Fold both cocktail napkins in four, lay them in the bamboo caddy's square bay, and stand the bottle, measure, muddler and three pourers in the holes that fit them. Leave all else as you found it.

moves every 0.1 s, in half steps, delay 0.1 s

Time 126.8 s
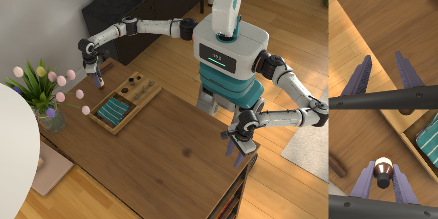C553 R386831546499600500501500400037e431785603 L546825417484599493456500590051e627778440

R586488482
R590498482
R590504482e506496520
R583506482
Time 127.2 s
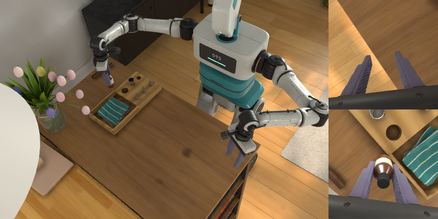C553 R404828542498600500502500400037e432785608 L546825417484599493456500590051e627778440

R568504485
R548502489
R526502495
hold
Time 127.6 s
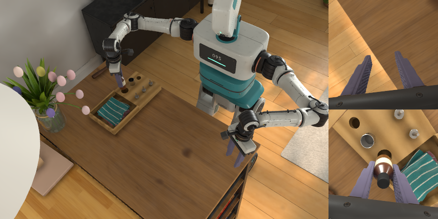C553 R417829539499600500502500400037e432785609 L546825417484598493456500590051e627778440

hold
hold
R498512499
R497526498
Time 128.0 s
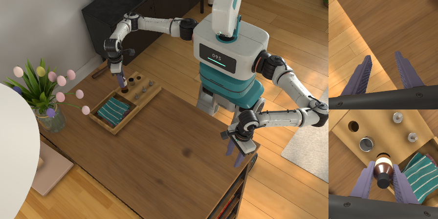C553 R417830539500600500502500400037e432785609 L546825417484598493456500590051e627778440

R496528500
R498524499
R500522500
R500524500
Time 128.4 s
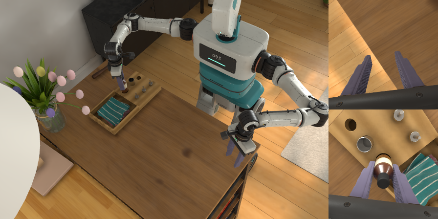C553 R417836539500600500502500400037e433787610 L546825417484598493456500590051e627778440

R500526500
R500526500
R500516500
hold
